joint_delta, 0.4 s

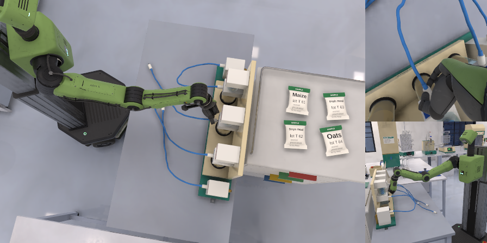R joints 64 19 50 -92 -108, 689 -437 166, 26 -78 -57, 21 62 -75, 3, tips 18 34 106, 18 59 107, 6 45 62, -10 43 56. Torso joints 600. Base. Camera 488 -712 1533, 4 22 -97, 97 -23 -1

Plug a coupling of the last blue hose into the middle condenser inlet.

R470501554512474497t501521488i505479485m500500500r500501499 B500500500
